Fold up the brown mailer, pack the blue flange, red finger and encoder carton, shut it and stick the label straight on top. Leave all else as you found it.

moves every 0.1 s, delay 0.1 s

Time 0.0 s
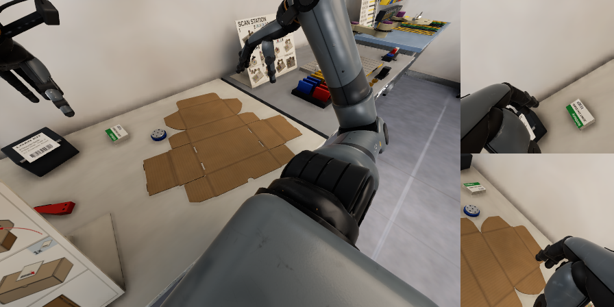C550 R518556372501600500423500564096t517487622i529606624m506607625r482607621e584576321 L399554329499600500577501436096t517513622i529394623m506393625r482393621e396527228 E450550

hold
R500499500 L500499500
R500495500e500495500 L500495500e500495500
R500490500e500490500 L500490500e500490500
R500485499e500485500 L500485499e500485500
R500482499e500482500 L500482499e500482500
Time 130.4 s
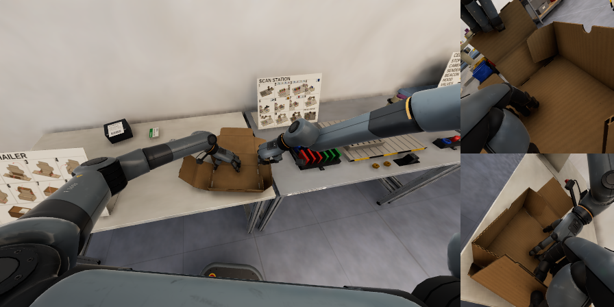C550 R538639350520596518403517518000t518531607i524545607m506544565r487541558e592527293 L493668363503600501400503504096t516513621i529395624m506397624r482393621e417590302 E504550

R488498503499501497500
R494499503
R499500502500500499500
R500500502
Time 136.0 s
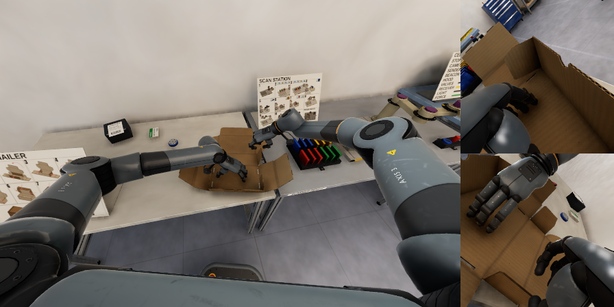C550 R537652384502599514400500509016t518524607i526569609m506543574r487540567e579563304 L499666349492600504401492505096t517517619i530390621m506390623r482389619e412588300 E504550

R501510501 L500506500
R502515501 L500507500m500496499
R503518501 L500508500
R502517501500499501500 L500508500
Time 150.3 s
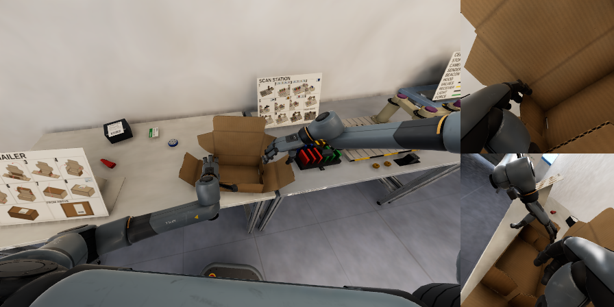C550 R547631346490599501401490510078t517496624i528599625m506580623r486566618e607538282 L480657345497597525511526404096t517535607i532372608m506371609r480371606e404614266 E504550

Rt500497499i500503499m500512499r498518498
Rr499510498
Rm500504500
Lt501500500
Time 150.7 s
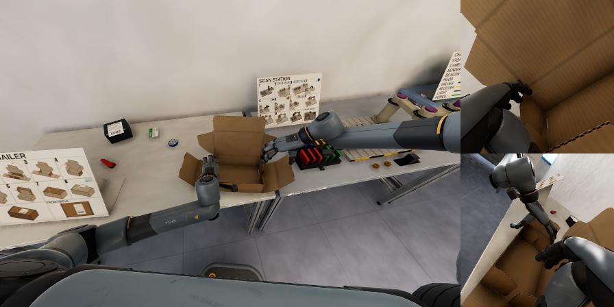C550 R547631346490599501401490510096t517487622i529604624m506606624r482605621e607538282 L480657345497597525511526404096t517535607i532372608m506371609r480371606e404614266 E504550

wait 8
Lt499500500
hold
hold
hold
hold
hold
hold
Ri500502499 Lt500499500
hold
Lm500508505
hold
Lt500501499
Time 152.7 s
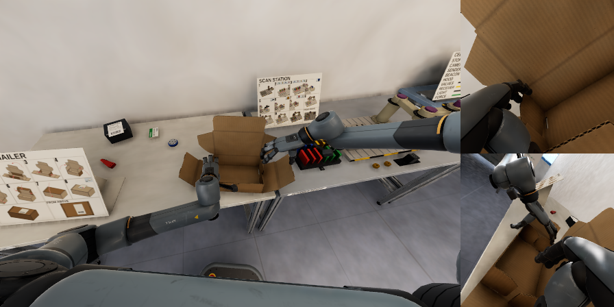C550 R547631346490599501401490510096t517487622i529602625m506607624r482607621e607538282 L480657345497597525511526404096t517534608i532372608m506371609r480371606e404614266 E504550

hold
Lm500509505
hold
R501501501t500509502i500499500m500497500r500497500
R510501502502500501500t500514502i499494500m500492500r501492500 Lt501501499
R521500504503500504500t500517501i499490499m500487500r501488500 Lm500509504
R538499508505499507500t500512500m500487500r501488500
R553500510507499509500t500505500i499492499m500488500r501488500 Lt500501499
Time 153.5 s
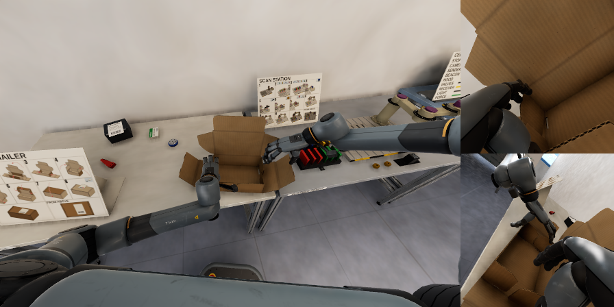C550 R552631347487599503401487509079t517501624i528594626m506599624r483598621e610539280 L481657344497597526511526404096t517535608i532372608m506371610r480371606e405614266 E504550

R557506508507500511500t500505500m500494500r500495500
R554514505506500511500i499495500m500495500r500495500
R541524503504500511500t500504500i500499500m500500501r500496500 Lt499501499
R526531501501500511500t500509500i500495500m500498500e495531509
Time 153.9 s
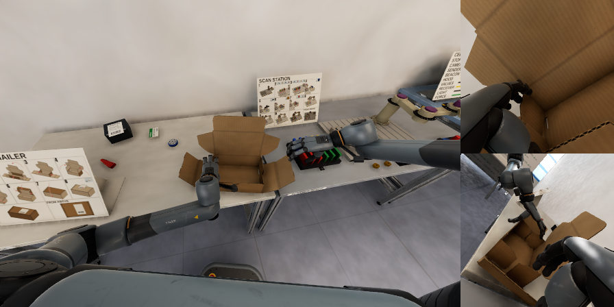C550 R575633350472595513404471506062t517508624i527586625m506588624r484588621e615548274 L480657345497597525511526404096t517535607i532372608m506371609r480371606e404613266 E504550

R509535501500500510500t499500500i500499500m500499500r500498500e491532514
R496534501500500509500t500505500i500496500m500497500
R486526501500500509500t500496500i500501500 Lm500508504
R479515502501500509500
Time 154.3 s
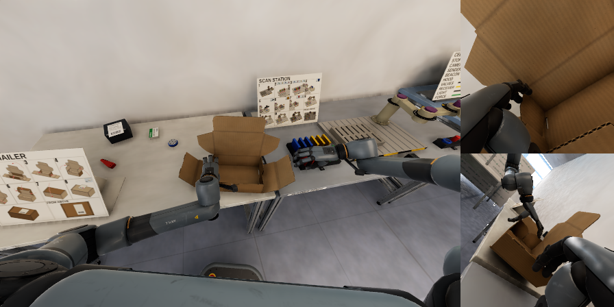C550 R581647350457589515410456505055t517513624i527583625m506586625r484585621e612562278 L480658345497597526511526404096t517536607i532372608m506371609r480371606e404614266 E504550

R474504502501500510500
R469495502500500510500
R467491502500500509500
R467490503501500508500
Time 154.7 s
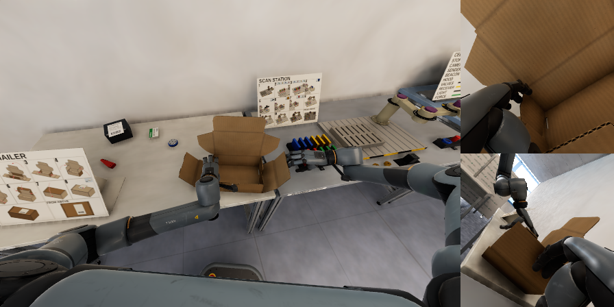C550 R569649351444582515418443505058t517510624i527584625m506584625r484585621e610569280 L480658345497597525511526404096t517536607i532372608m506371609r480371606e404614266 E504550

R467490502501500507500
R468490502500501506500e499498503
R469490503500500504500e498496504 Lt501500500
R469491503500500503500e498498503 Lt501499500m500508504
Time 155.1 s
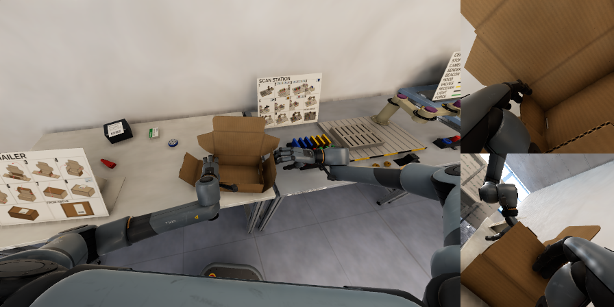C550 R553643352435575516425434505058t517510624i527583625m506584625r484585621e609568281 L480657345497597525511526404096t517536607i532372608m506371609r480371606e404614266 E504550

R469494503e497499504
R471499502e496499504
R473505502500500497500i500501500
R476511502500500493500 Lt500501499
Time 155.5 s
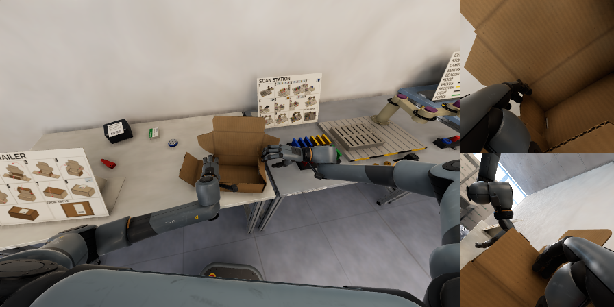C550 R542641353434573516426433505058t517510624i527583625m506584625r484585621e608568283 L480658345497597525511526404096t517534608i532372608m506371609r480371606e404614266 E504550

R481515502500500487500
R486518502499500482500i500502501
R491517501499500480500 Lt499502499
R496514501499500480500i500501500
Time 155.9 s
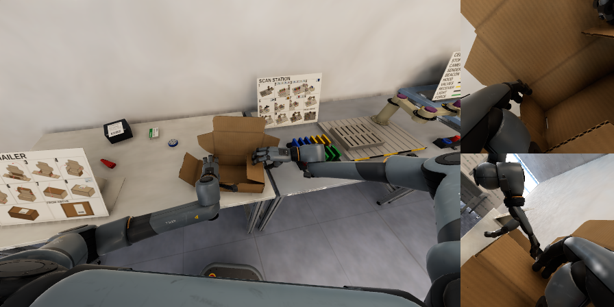C550 R534648353448584515415447505058t517510624i527584625m506584625r484584621e605566286 L480658345497597525511526404096t517534608i532372608m506371609r480371606e404614266 E504550

R500509501499500487500
R500504501500500495500i500499500
Ri500499500
Lt500499500
